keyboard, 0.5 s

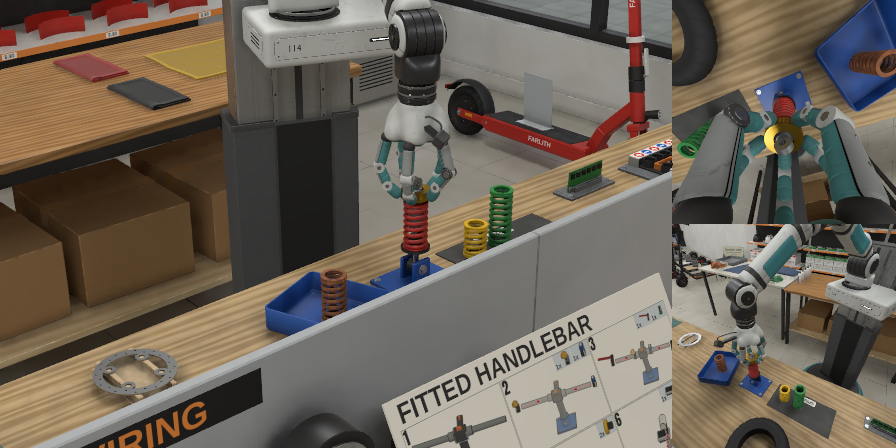R 113 709 1636, 0 100 -1, -81 0 59, 43, tips 0 -28 146, 27 -8 147, 17 24 146, -17 25 146, -29 -9 146. Camera 878, -1 42 91, 100 2 0

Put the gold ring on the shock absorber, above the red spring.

> r2 w2 q22 z14 thumb 0 -10 0 index 10 -4 -1 middle 5 8 0 ring -4 6 0 little -8 -3 0
